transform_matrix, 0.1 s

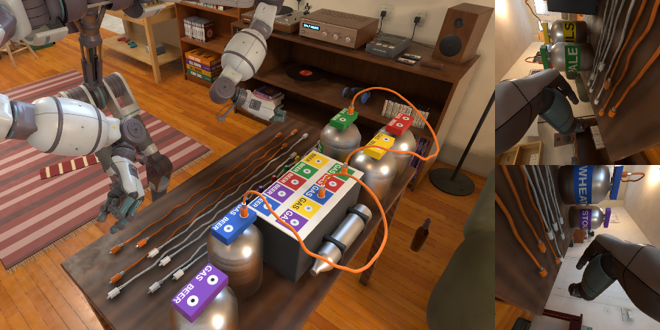R 577 -371 112, 3 -83 -56, 100 -3 9, 24, tips 21 27 153, 22 89 155, 8 54 92. L 597 354 111, 6 82 -57, -100 1 -10, 25, tips 22 -27 154, 22 -89 155, 8 -55 93. Base. Camera 1249 -584 781, -51 59 -63, 76 65 -1
right matrix: 0.086 0.996 0.028 0.577 0.563 -0.025 -0.826 -0.371 -0.822 0.086 -0.563 0.112; gripper: 0.024; thumb: 0.021 0.027 0.153; index: 0.022 0.089 0.155; middle: 0.008 0.054 0.092
left matrix: 0.071 -0.995 0.064 0.597 -0.571 0.012 0.821 0.354 -0.818 -0.095 -0.567 0.111; gripper: 0.025; thumb: 0.022 -0.027 0.154; index: 0.022 -0.089 0.155; middle: 0.008 -0.055 0.093
base: 0.000 0.000 0.000

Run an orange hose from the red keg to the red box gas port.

right matrix: 0.070 0.997 0.031 0.575 0.546 -0.012 -0.837 -0.372 -0.834 0.076 -0.546 0.088; thumb: 0.022 0.028 0.153; index: 0.023 0.088 0.155; middle: 0.008 0.055 0.092
left matrix: 0.057 -0.997 0.059 0.586 -0.552 0.018 0.834 0.362 -0.832 -0.080 -0.549 0.088; gripper: 0.024; index: 0.022 -0.089 0.154
